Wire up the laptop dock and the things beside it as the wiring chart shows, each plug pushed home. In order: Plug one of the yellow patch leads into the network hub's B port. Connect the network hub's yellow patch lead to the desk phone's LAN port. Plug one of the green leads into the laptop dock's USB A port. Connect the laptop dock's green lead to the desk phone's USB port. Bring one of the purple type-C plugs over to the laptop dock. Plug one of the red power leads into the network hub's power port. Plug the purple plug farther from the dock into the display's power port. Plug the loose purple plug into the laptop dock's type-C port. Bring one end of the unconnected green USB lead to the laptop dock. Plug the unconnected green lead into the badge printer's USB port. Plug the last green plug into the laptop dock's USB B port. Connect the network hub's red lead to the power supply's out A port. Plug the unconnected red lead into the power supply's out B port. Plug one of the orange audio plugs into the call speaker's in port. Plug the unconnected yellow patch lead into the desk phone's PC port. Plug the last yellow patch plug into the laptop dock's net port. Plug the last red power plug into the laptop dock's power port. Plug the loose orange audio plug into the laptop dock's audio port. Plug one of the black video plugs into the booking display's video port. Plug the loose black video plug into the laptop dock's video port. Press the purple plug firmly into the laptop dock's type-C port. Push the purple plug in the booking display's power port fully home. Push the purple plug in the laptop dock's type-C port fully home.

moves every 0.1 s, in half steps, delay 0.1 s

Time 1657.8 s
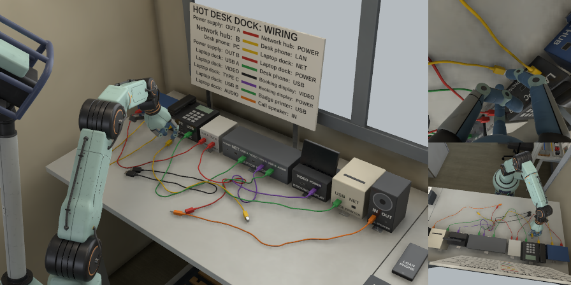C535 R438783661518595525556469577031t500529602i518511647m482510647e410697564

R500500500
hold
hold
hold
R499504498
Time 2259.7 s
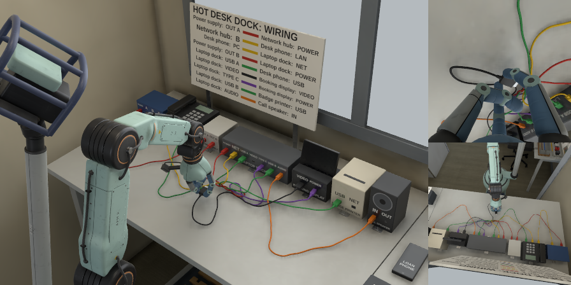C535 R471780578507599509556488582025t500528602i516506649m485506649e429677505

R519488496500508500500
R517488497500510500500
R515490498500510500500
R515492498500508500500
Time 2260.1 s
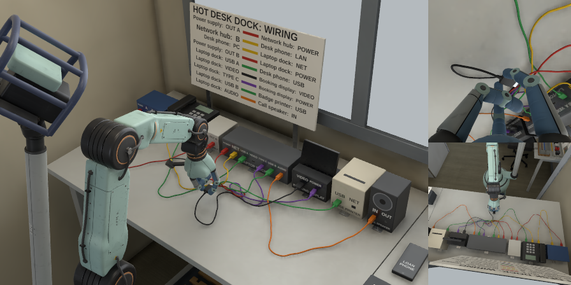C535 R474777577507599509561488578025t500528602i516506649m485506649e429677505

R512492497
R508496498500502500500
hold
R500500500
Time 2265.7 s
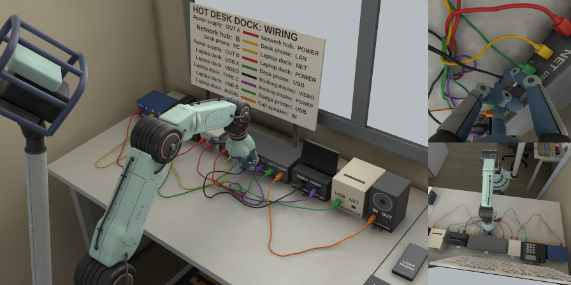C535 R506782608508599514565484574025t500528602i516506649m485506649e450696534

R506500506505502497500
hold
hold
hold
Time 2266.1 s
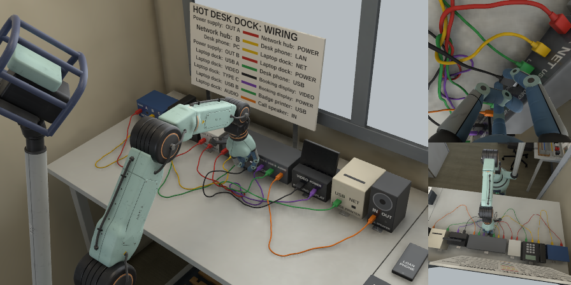C535 R507782609509598516566482573025t500528602i516506649m485506649e450696533

hold
hold
R501500502
R502500503
R504500502
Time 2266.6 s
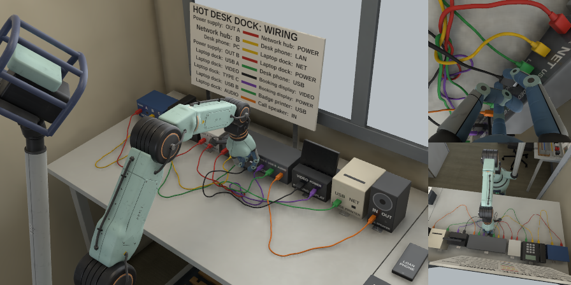C535 R507782609509598516566482573025t500528602i516506649m485506649e450696534

R504500502
R502500503
R502500503
hold
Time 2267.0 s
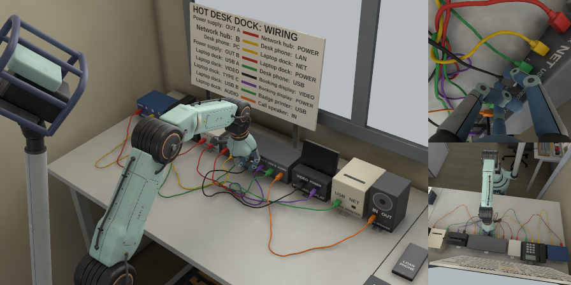C535 R507782610509598516566482573025t500528602i516506649m485506649e450697534

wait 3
R501500502
hold
R501500502
hold
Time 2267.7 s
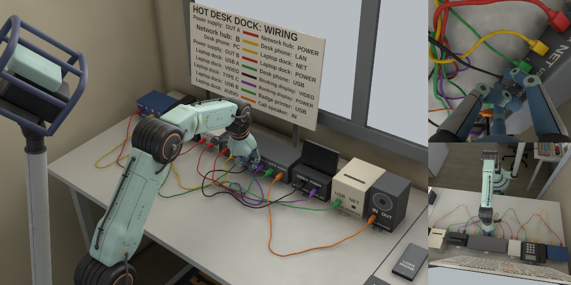C535 R508782610509598516566482573025t500528602i516506649m485506649e451697534

hold
hold
R502500503
R505500504
hold
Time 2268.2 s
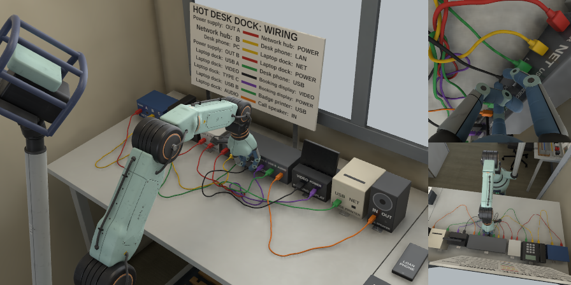C535 R508782611509598516566482573025t500528602i516506648m485506649e451697535

R505500504
R504500507502500499500
R504502507
hold
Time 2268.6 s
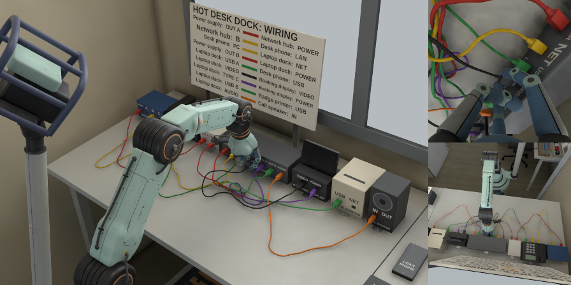C535 R508782611509598516566482573024t500528602i516504648m485504648e451698535

hold
hold
R505500504
R506500506
hold
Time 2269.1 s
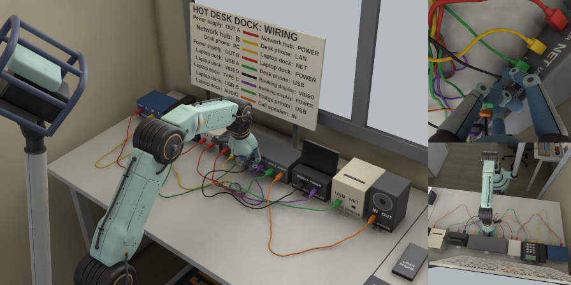C535 R508782611509598516566482573024t500528602i516503648m485503648e451698535

hold
hold
R503504505
R504504507
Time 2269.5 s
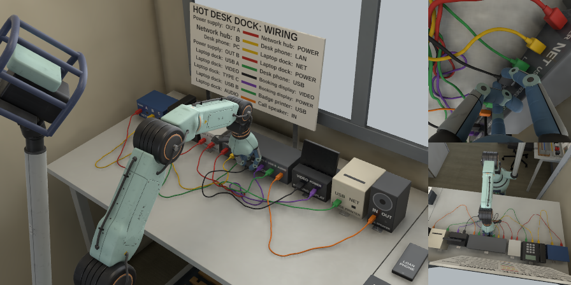C535 R509782612509598516566482573024t500528602i516503648m485502648e451698535

R505504504503500498500
R504504502507500496500
hold
hold
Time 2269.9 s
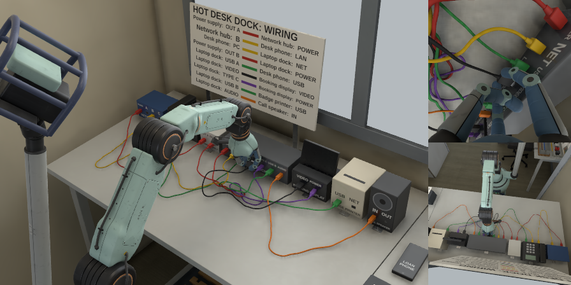C535 R509782612511598519565479573023t500528602i516502648m485502648e451697535

R506500506495500503500
R506496506491500508500
R506498506492500507500
R505500504498500501500
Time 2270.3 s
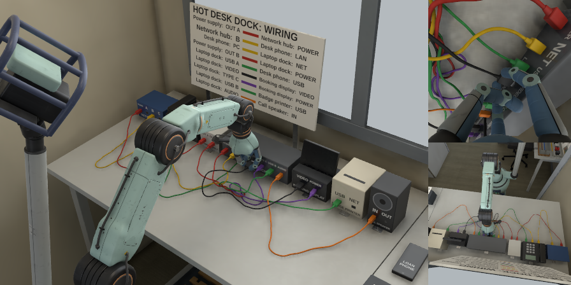C535 R509782612507599514566485573023t500528602i516502647m485501648e452699536

R502504503506500494500
R502506503511500491500
R504504502508500493500
hold
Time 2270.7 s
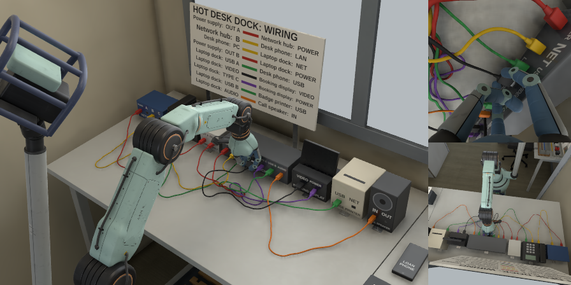C535 R509782612511598518566479573023t500528602i517502647m486501647e451698535

R505500504498496501500
R506498503496492505500
hold
hold
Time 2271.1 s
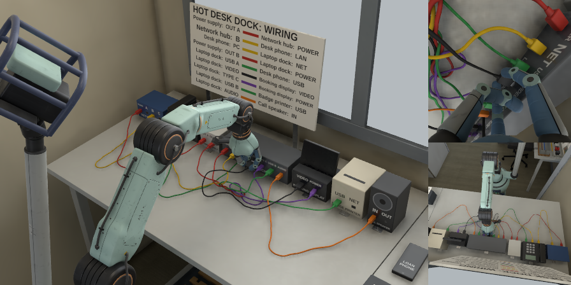C535 R509782612508598517563482575023t500528602i517502647m486501647e452698535

R502502503500508500500
R501502506500514500500
R501500506501510497500
hold
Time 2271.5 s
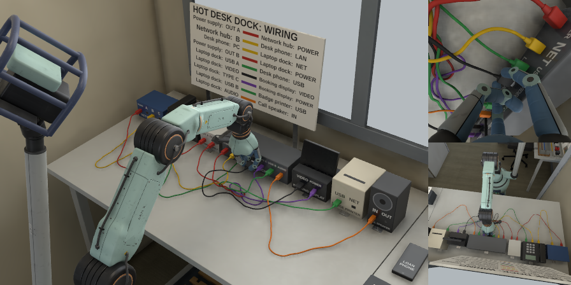C535 R509782612509598516568482571023t500528602i517502647m486501647e452699536

R505500504498498501500
R506500503494494506500
hold
R504500502500498500500
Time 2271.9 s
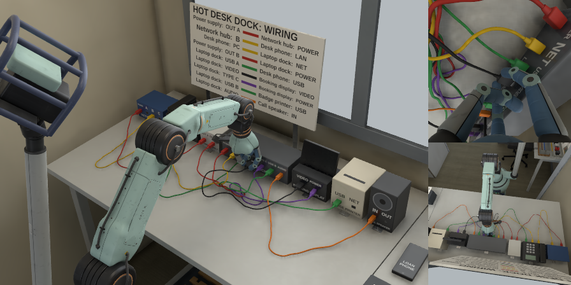C535 R509782612507599513566485573023t500528602i517502647m486501647e452700537

R504502502505496497500
R504504502508496493500
R504504502504502495500
R502502503502506499500
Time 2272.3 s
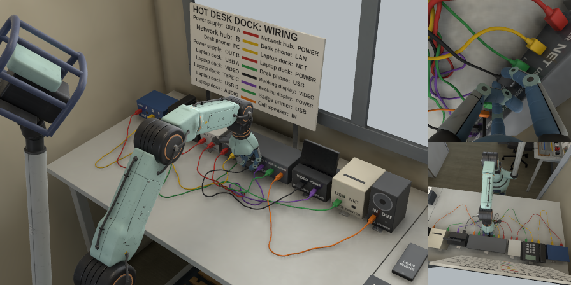C535 R509782612510598517565481574023t500528602i517502648m486501647e452698536

hold
R504500502500498500500
hold
R505502504500500500500
